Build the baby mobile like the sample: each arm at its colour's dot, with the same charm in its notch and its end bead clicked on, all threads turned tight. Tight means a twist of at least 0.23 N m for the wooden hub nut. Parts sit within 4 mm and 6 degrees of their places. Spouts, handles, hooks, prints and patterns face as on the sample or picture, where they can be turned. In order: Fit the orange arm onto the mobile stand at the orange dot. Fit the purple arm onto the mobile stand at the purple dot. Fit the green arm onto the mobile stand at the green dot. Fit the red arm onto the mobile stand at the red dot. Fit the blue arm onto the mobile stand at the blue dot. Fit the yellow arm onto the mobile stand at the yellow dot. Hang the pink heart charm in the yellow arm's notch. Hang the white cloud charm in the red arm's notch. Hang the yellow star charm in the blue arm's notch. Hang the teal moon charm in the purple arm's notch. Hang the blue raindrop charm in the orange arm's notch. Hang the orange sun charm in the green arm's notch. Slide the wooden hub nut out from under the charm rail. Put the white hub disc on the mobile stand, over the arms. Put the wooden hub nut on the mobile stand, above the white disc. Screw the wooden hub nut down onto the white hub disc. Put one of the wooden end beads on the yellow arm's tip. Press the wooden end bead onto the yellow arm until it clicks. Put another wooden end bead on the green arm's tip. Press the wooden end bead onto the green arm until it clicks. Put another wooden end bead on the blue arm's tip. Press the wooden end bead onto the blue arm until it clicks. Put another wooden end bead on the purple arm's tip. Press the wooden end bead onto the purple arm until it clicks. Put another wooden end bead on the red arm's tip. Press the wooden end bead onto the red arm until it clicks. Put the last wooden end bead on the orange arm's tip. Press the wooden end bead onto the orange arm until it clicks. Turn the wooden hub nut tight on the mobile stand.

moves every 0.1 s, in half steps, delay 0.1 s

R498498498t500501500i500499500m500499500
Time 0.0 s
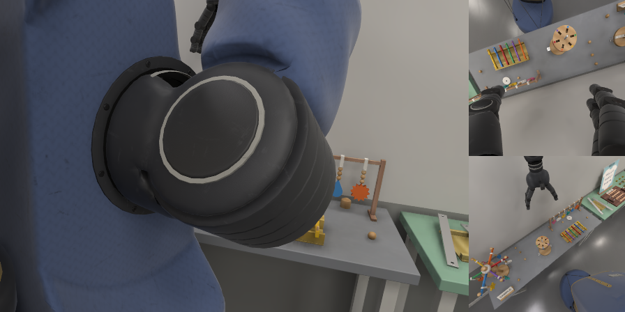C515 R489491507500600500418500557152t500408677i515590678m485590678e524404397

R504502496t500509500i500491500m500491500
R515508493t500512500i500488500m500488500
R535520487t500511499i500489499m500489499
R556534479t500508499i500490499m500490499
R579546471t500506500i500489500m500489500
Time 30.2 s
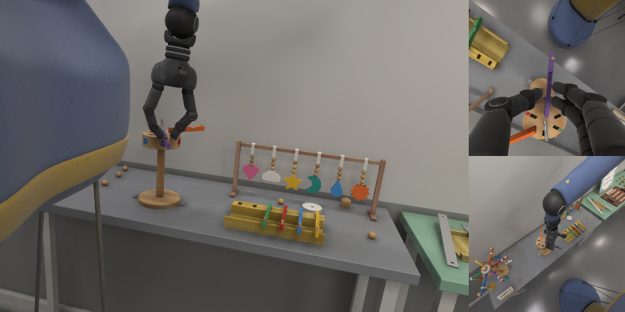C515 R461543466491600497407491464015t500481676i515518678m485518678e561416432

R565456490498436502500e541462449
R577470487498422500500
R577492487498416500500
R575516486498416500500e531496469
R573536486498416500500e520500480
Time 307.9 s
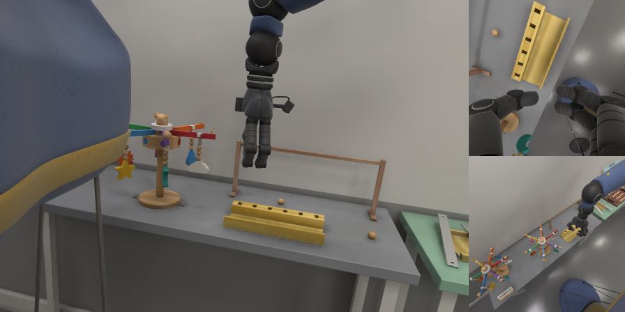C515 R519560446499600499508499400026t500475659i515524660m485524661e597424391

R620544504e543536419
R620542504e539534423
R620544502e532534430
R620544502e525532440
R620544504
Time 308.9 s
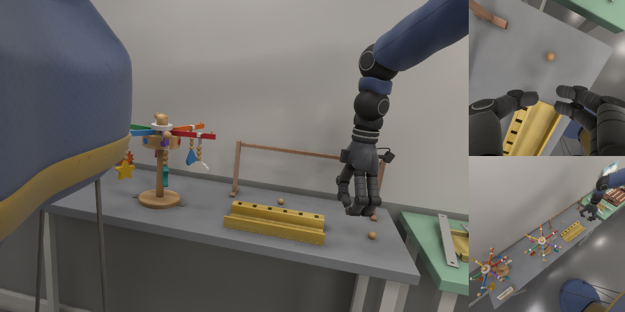C515 R583585449499600499510499401026t500475659i515524660m485524661e610440362

R570534500502500498500e511560471
R544526500e506548482
R520518502
R504512502
R496506500
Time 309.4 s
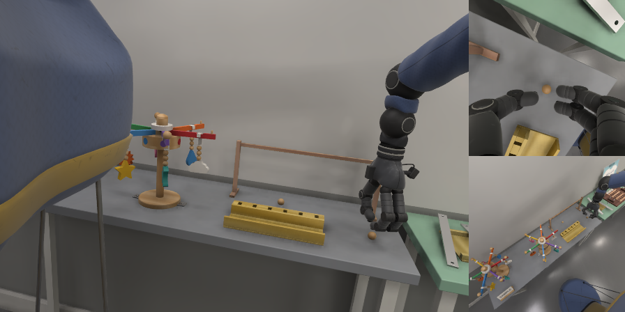C515 R595592449499600500511500401026t500475659i515524660m485524661e612449357

R496504498
hold
hold
hold
R498500500
R498506500
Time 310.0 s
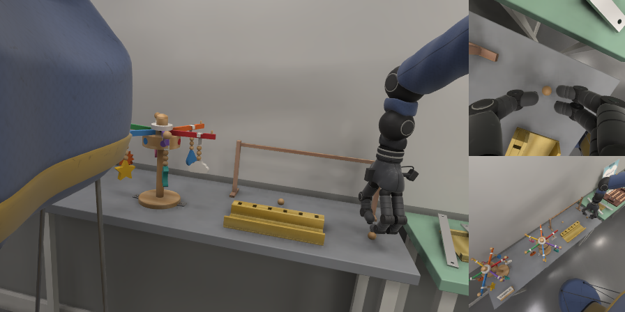C515 R595593449500600500510500401026t500475659i515524660m485524661e611450358

R498514500
R498522502
R498524502
R500524500t500505500i500496500m500495500e497522508
R500518498i500495500e498522504
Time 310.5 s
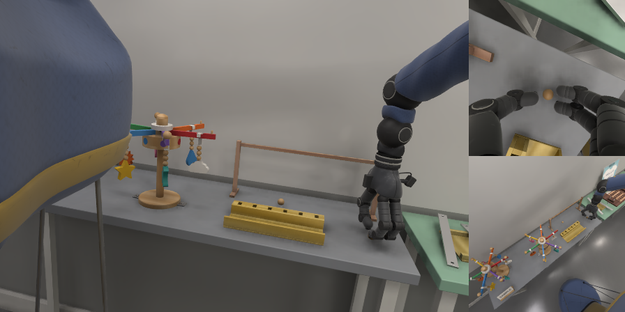C515 R595599450500600500511500401026t500475659i515524660m485523661e611453360

R498512498t500505500i500495500m500494500
Rt500503500i500495500m500494500
Rt500503500i500495500m500494500
Ri500495500m500495500
Rt500498500i500495500m500499500
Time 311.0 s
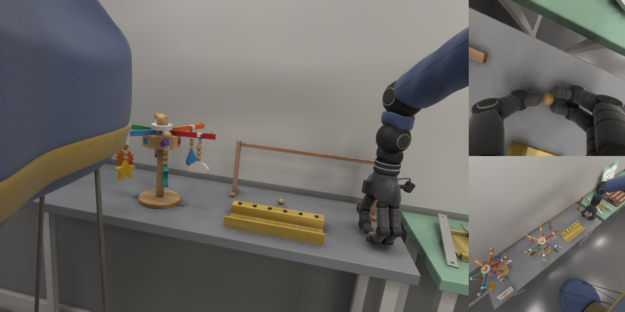C515 R595602450500600500511500401013t500481659i515517660m485515660e611455360

Ri500495500
Ri500495500
Ri500495500m500501500
Rt500501500i500501500m500499500
Rt500504499i500500499m500498499
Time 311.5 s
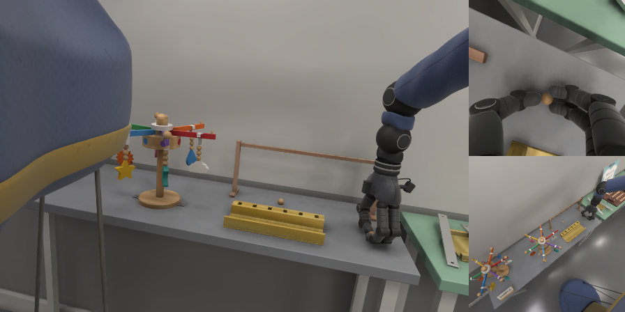C515 R595602450499600500511500401010t500479658i515510660m485514660e611455360

hold
Ri500499500
R498496498i500498500m500498500
R498492498
R498482498
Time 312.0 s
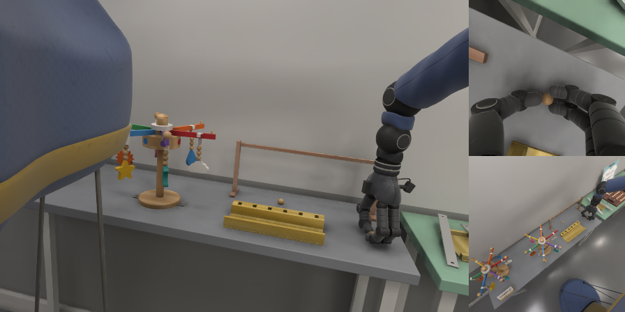C515 R595602450500600500511500401008t500481658i515511660m485514660e611455360

R494470499
R484456503500500498500
R465448507
R439442513
R416440517
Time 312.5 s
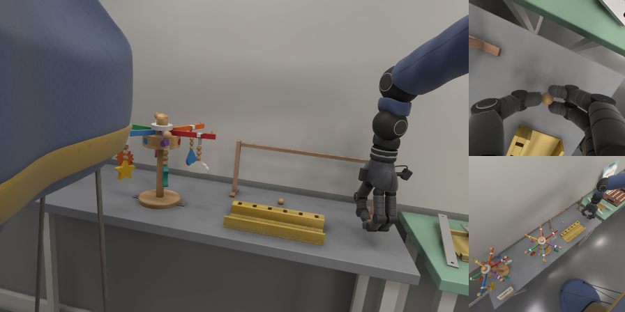C515 R590592451500600500510500401008t500481658i515511660m485513660e611452358

R400438523
R387440524
R382442524498500500500
R382442524
R384440524498500498500e473464576
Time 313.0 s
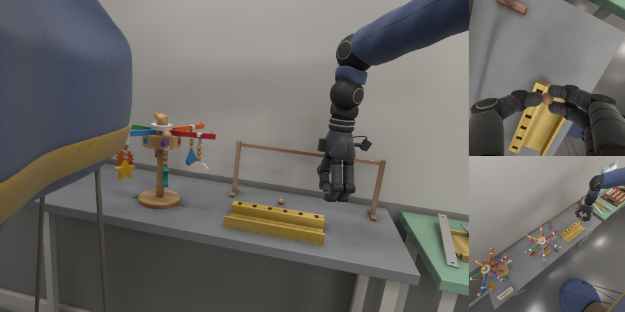C515 R563577457501600500510500401008t500481658i515511660m485513660e609448368

R384440524e469462582
R381440526e467468579
R382442524e463478579
R383438526e461474577
R384442524e453476582
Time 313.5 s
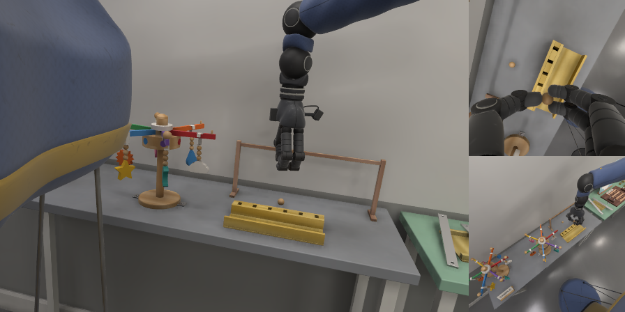C515 R532562464502600500510500401008t500481658i515511660m485513660e601440388

R384442524498500500500e449474584
R382440524e442470585
R382442524e441470581
R385440524500500498500e435466581
R394448521e427436574
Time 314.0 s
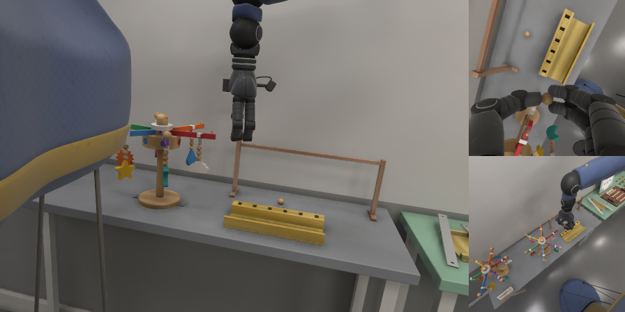C515 R502547471503600499510499401008t500481658i515511660m485513660e586431411

R404458518e420404563
R429470514e430408544
R455486508e452438526
R480500502e479476510
R496506500
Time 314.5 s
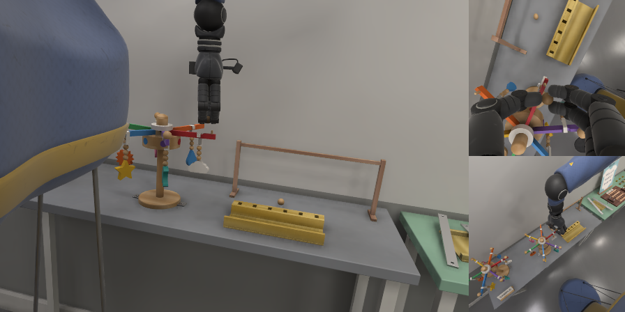C515 R483540474505600499510499401008t500481658i515511660m485513660e567411427

R500508498
R498506498
hold
hold
hold
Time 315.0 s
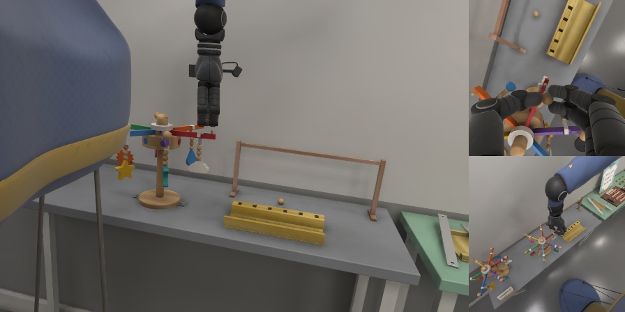C515 R483542475504600499510499401008t500481658i515511660m485513660e566411427

hold
hold
hold
R500498500
R504500502
R510502505
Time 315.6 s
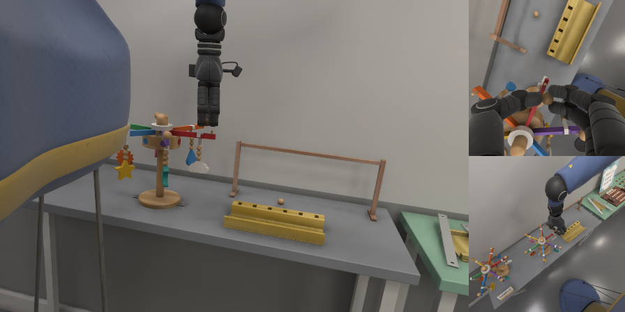C515 R483542475504600499510499401008t500481658i515511660m485513660e566411427

R512504505
R512506503
R510508503
R506508503
R500508500
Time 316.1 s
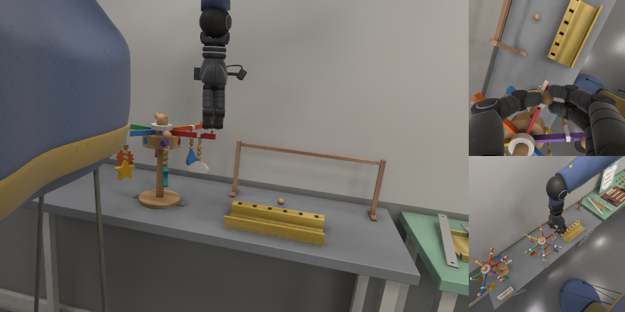C515 R487544476504600499510499401008t500481658i515511660m485513660e568413426

R498508498
R496508498
R498506498
R498504498t500502500
hold
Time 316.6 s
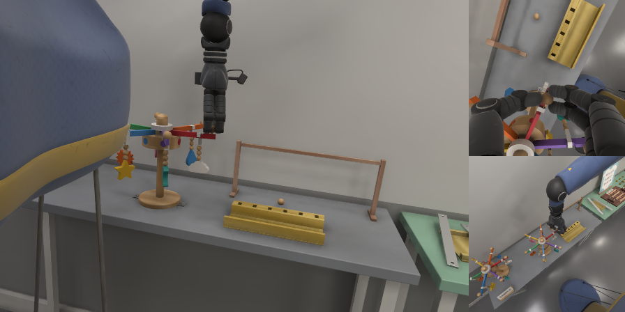C515 R487546476504600499510499401008t500481658i515511660m485513660e568415427

hold
hold
hold
Rt500501499i500499499m500499499
Rt500500499i500499500m500499500
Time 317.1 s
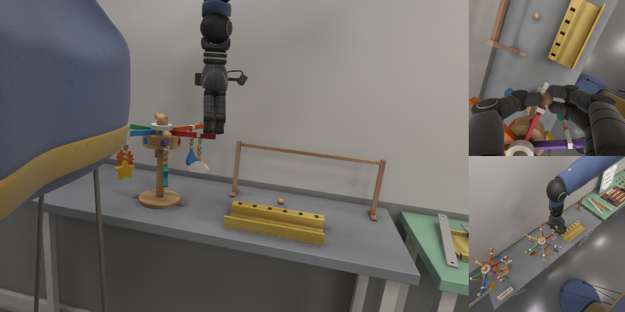C515 R487547476504600499510499401008t500481659i515511660m485514660e568415427

Rt500498500i500502500m500502500
Rt500497500i500503500m500503500
Rt500496500i500505500m500505500
Rt500495500i500509500m500507500
Rt500499500
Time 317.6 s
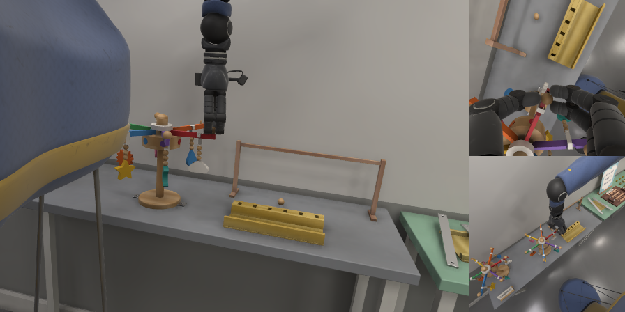C515 R487547476504600499510499401018t500476659i515516660m485518660e568415427

Rm500503500
hold
hold
R498496500500496500500
R498492500500492500500
R498486498500480500500
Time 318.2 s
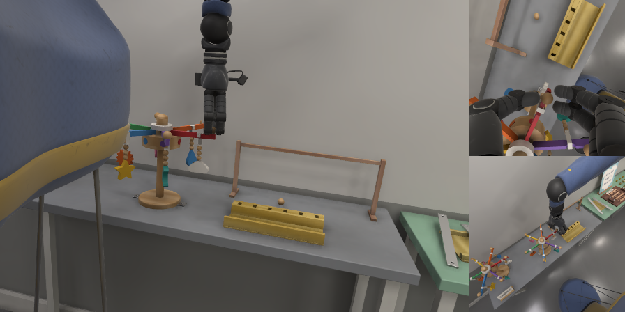C515 R487546476504600499512499401022t500477659i515521660m485521660e568415426

R498482496500466500500e503484492
R500478496500450502500e507482487
R503476494500434502500e510480483
R511480493500424502500e516482477
R515488489500418502500e518486475
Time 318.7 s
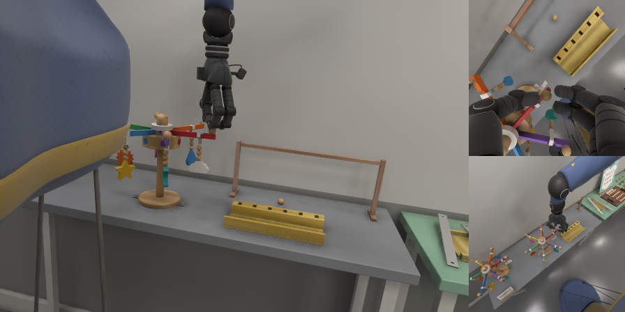C515 R488542476502600500546499411022t500477659i515521660m485521660e569410424

R515494489498424502500e520490478
R515500489498440502500e515496483
R511506491498460502500
R505512494500478500500
R500516498500490500500
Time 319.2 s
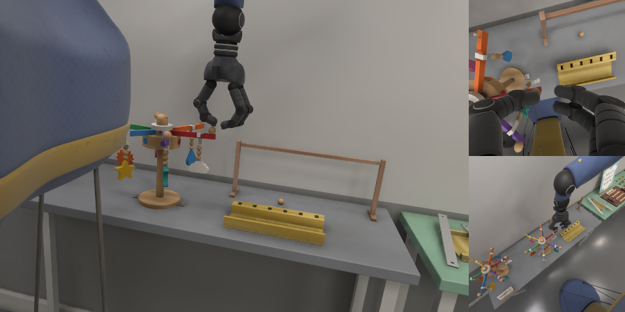C515 R492542473500600500589500454022t500477659i515521660m485521660e572408420

R498520498
R498524498
R500526496
R502530496t500497504
R503530494t500496507
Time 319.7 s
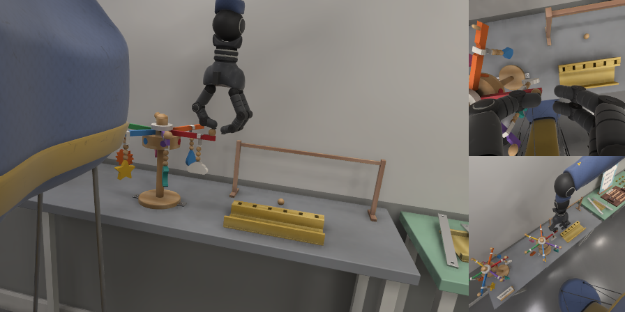C515 R492545474499600501590501457018t500480653i515521660m485521660e573410420

R503528494
R505526494t500494510
R505518494t500493511
R505508494t500492512
R505498494t500491512
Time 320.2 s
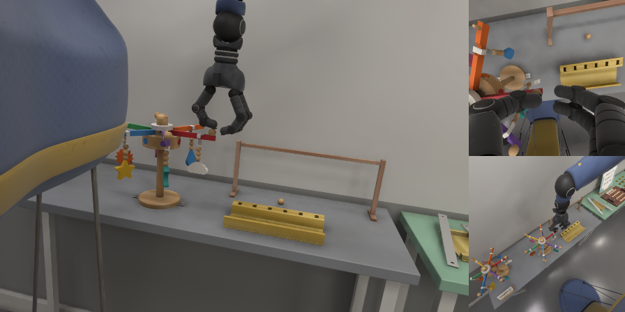C515 R492545474498600501590502457018t500480653i515521660m485521660e574410419

R503488494t500491512
R498482496t500491510e492484501
R494478497
R494478497t500495503
R496482498t500497500
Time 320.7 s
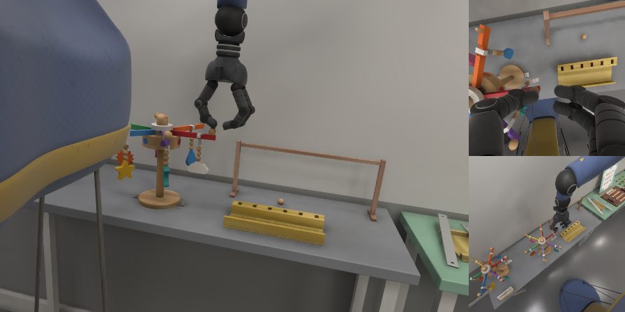C515 R493541473499600500590501457025t500473665i515521660m485521660e573407418

R496486498t500503496
R498490498t500506494
Rt500505494
R498496500t500503496
hold
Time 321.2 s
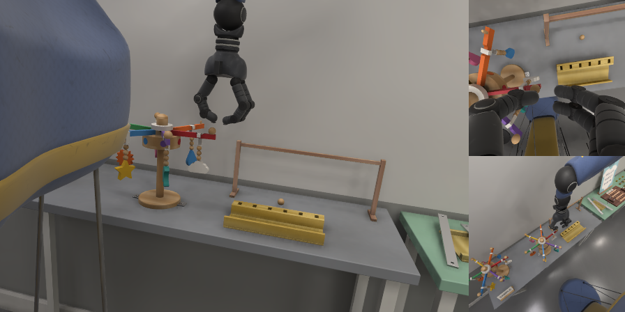C515 R493539473500600500590500457023t500476661i515521660m485521660e573405418

hold
R496498498
hold
hold
R506502497500510500500t500498500i500503500m500503500
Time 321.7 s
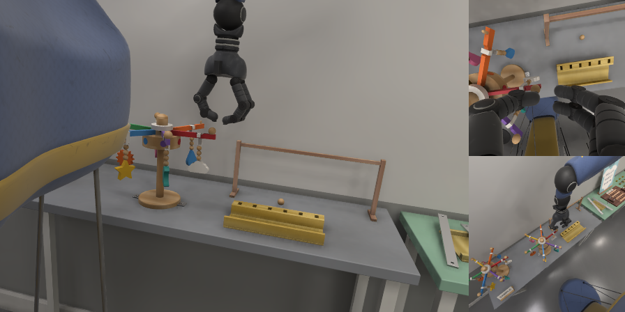C515 R492538473500600500590500457022t500477659i515521660m485521660e573405418

R518508496498522500500
R535516491494540501500t500498500
R549522488492558503500e537530471
R565528486492574503500
R576532484492584505500
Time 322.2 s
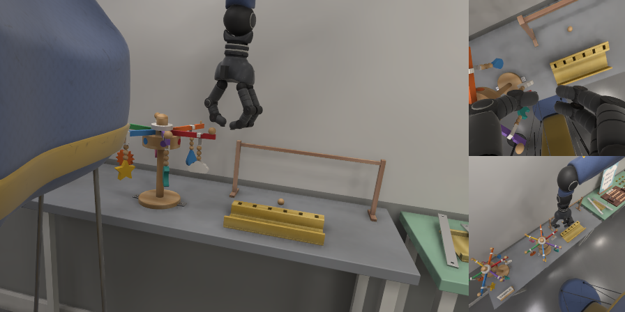C515 R500542472498600496575499433027t500475659i515524660m485524660e578409414

R578538481491588507500
R578538483493588509500e563556425
R571542490493588509500e561556423
R564546500495588512500e552564428
R555554511497588512500e544566438
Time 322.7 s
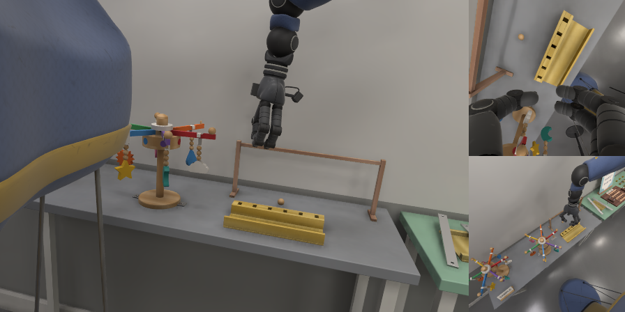C515 R520552469487599494505495400027t500475659i515524660m485524660e594423396

R548558524501588510500e539564441
R539560535503588510500e530562452
R535560541505588510500
R530558545507590511500
R530558545509590511500
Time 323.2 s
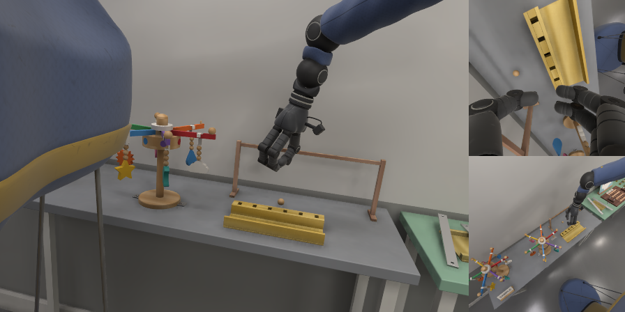C515 R533570477477597511426490433027t500474659i515524660m485524660e604442382

R530558545511588509500e510558477
R528558545514586505500e505548488
R522552542514580503500e498546502
R517548536512570503500
R511536531510550501500
